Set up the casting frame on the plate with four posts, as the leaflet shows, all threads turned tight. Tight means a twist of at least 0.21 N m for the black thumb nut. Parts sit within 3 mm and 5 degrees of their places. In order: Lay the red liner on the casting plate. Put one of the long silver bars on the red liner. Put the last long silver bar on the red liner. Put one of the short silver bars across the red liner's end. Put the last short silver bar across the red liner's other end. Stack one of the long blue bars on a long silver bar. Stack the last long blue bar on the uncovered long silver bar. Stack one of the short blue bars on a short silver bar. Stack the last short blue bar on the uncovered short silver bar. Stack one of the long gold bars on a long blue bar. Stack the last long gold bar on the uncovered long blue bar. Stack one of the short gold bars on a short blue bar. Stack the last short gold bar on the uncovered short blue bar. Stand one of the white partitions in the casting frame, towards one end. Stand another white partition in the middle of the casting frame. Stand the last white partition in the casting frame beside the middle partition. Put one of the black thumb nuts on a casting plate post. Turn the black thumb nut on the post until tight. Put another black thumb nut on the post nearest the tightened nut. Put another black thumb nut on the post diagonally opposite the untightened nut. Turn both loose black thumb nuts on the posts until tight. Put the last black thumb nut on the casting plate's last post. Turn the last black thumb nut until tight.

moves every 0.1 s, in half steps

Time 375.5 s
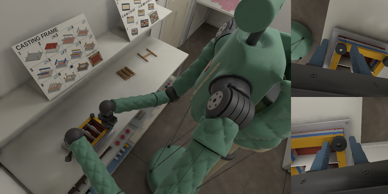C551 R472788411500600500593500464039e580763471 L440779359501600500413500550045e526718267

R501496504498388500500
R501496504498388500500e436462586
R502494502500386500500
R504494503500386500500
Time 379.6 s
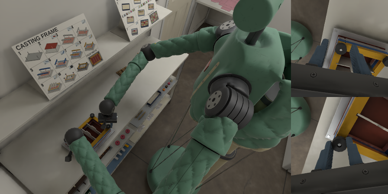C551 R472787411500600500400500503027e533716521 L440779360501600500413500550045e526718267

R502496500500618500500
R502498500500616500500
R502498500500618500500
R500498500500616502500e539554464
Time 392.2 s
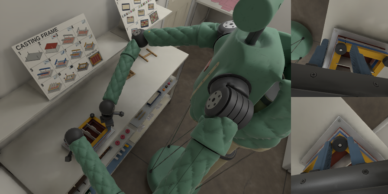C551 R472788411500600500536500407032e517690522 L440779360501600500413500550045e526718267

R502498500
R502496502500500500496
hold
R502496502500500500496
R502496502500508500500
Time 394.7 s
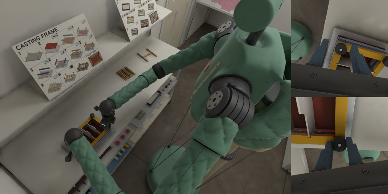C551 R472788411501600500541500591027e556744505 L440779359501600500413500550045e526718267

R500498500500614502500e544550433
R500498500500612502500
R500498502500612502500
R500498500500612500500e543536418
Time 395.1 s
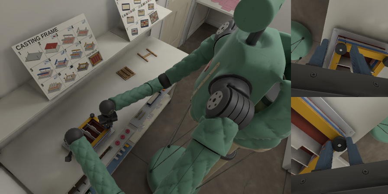C551 R472788411500600500595500530027e568755491 L440779359501600500413500550045e526718267

R500498500500614500500
R502498500500602500500
R502498500500566500500
hold
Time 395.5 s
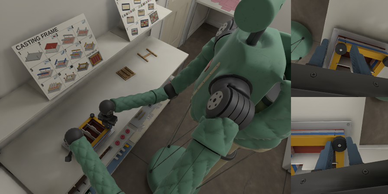C551 R472788411500600500592500461027e578761476 L440779359501600500413500550045e526718267

R502498500500504500500
Re486494502
hold
hold
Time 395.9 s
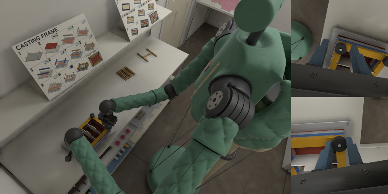C551 R472788411500600500591499458027e577761476 L440779360501600500413500550045e526718267

R502498500500498500512
hold
hold
hold
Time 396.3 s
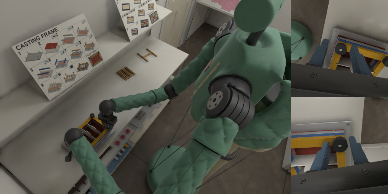C551 R472788412501600500591499459039e577761476 L440779360501600500413500550045e526718267

R502496498500490502500
R502496498500452502500
R502496500500410500500
R502496502500392500500e438460578
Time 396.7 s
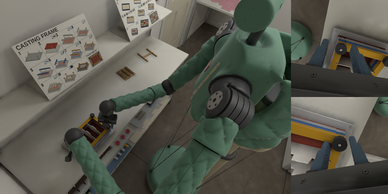C551 R472788411500600500600500492039e573759483 L440779359501600500413500550045e526718267

R502496502498388500500
R502496502498386498500
R504498501498386498500e436448562
R504496501498388500500
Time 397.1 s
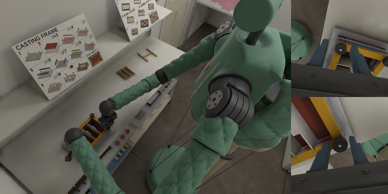C551 R472788411500600501565500576039e561749500 L440779360501600500413501550045e526718267

R502496500498388500500
R502496500498386500500e437442546
R502496502498386500500
R502496502498388500500
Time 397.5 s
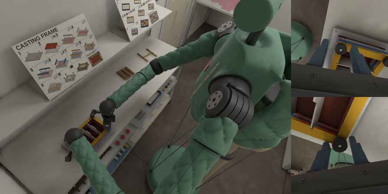C551 R472788411500600500485500599039e550738511 L440779360501600500413500550045e526718267

R502496502500386500500
R504496503500388500500
R502496500500388498500e446438519
R502496500500388498500
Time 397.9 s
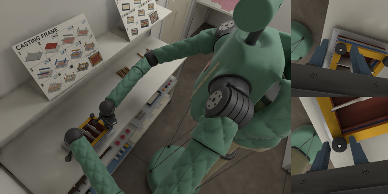C551 R472788411500600500416500554039e539725518 L440779360501600500413500550045e526718267

R502496502498388500500
R504496503498388500500
R502496502500388500500
R502496500500388500500e455442500
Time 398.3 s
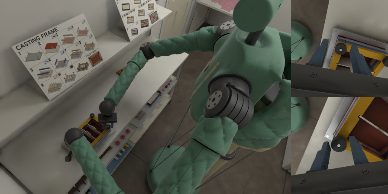C551 R472788411500600500403500474039e531713522 L440779360501600500413500550045e526718267

R504496501500388498500
R502496500500386500500
R502498500498386500500
R504496503498390500500
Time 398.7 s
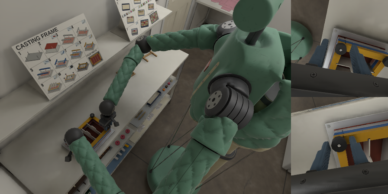C551 R472788411500600500456500410039e523701523 L440779360501600500413500550045e526718267

R504494503500388500500
R502496500500388500500
R502496500500396500496e470456485
R502496500500436500500
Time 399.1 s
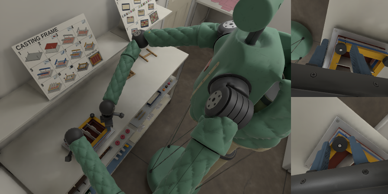C551 R472788411500600500532500405035e517691522 L440779360501600500413500550045e526718267

R502496502500476500500
R504498503500496498496
hold
R502496500498502500496
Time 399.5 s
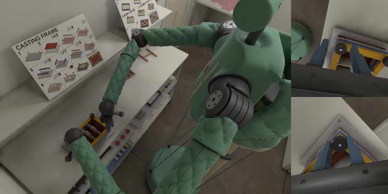C551 R472788411500600500536500407031e516689522 L440779360501600500413500550045e526718267

hold
R502498502500500502496
hold
hold
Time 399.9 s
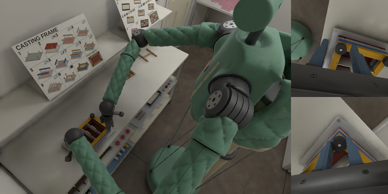C551 R472788411500600500536500407027e517690522 L440779360501600500413500550045e526718267

R502498502500508500500
R502498502500550500500
R502498502500594500500
R502498502500612500500
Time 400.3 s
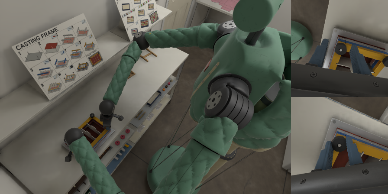C551 R472788411500600500491500400027e519694523 L440779359501600500413500550045e526718267

R502498502500618500500e524550492
R502498502500620500500
R502498500500618500500
R502498500500618500500
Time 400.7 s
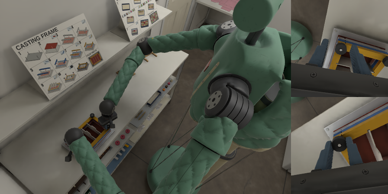C551 R472788411500600500417500444027e526705523 L440779360501600500413500550045e526718267

R502498500500618500500
R502498500500620500500
R502498500500616500500e532554477
R502498500500616500500
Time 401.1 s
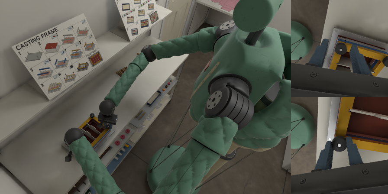C551 R472788411500600500404500528027e534718521 L440779360501600500413500550045e526718267

R500498500500616500500
R500498500500620500500
R500498500500618500500e541558464
R500498500500616502500
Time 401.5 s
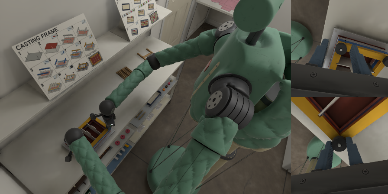C551 R472788411501600500452500588027e544731516 L440779359501600500413500550045e526718267

R500498500500616502500
R500498500500618502500e545556451
R500498500500618502500
R500498500500618502500
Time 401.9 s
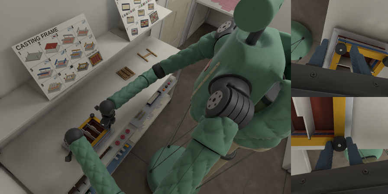C551 R472788411500600500546499589027e555743507 L440779359501600500413500550045e526718267

R500498500500610502500e543548438
R502498500500572502500
R502500500500524500496
R502498500
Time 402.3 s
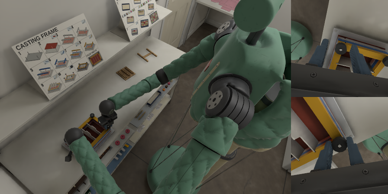C551 R472788411500600500578500563029e562750499 L440779360501600500413500550045e526718267

hold
hold
hold
R502498500500502502510 L503494494500496502503
R502498500500502502506 L505490485500492502504
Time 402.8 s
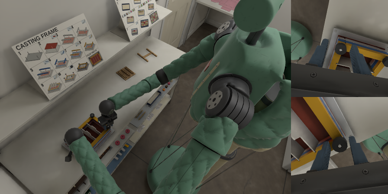C551 R472788411500600500578500562038e562750499 L440779360501600500413500550045e526717267

R504498501500500500500 L505486468500488500500
R504496501500500500503 L508482455500484500504
R504488501 L509478439500480500500
R504478501500498500513 L508474428500474500504
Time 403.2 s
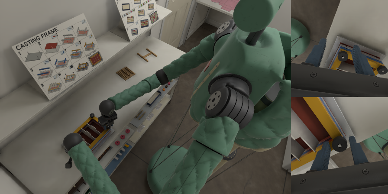C551 R472787411500600500579500562042e562750499 L441776349500600500408500538053e530713260

R511468504500496500500 L509472422500472500500
R521462508500492500505 L509472424500472500500
R534458512500488500500 L507476436500476500500
R548456516500482500500 L505480448498482500503
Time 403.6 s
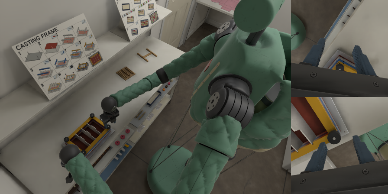C551 R476780413500600500575500566053e562749502 L442771333500600501402500519057e537704249

R564460519500478500500 L506486467498488500500e510494492
R571468523500474500505e512490549 L503490480500492500500
R575472523500472500500e496472568 L504494490
R571474524500474498500e480454582
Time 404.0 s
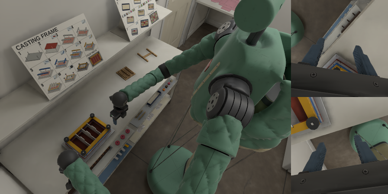C551 R489774416499600500563500578058e566747515 L443769328500600501401500512060e539702246

R561478521498478498500e473448572
R550484517498482498500e476454557
R535488510500488498500e484472532
R523490506500492498500e492488513
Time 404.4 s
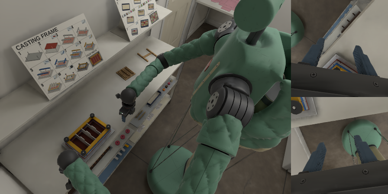C551 R501770420500600500550500586058e562738528 L443769328500600500401500512060e539702246

hold
R506496503
R504498503500500500500
R502498502
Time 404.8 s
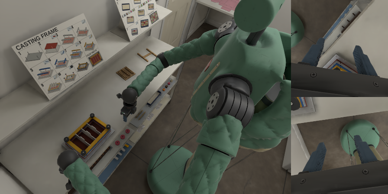C551 R503769421500600500548500588058e563737529 L443769328500600500401500512060e539702246

hold
hold
L504496503
hold
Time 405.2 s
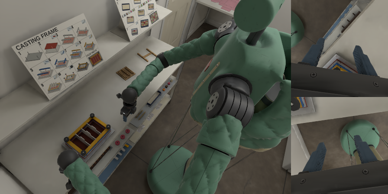C551 R502769421500600500548500588058e562737529 L443769328500600500401500512060e539702246

L504496503
hold
hold
hold
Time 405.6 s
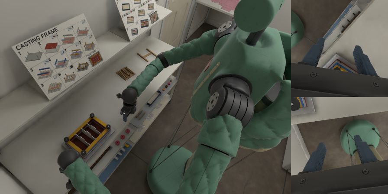C551 R502769421500600500548500588058e562737529 L443769328500600500401500512060e539702246

hold
hold
hold
hold
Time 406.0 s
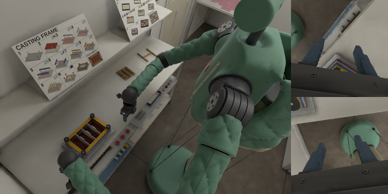C551 R502769421500600500548500588058e562737529 L443769328500600500401500512060e539702246

done
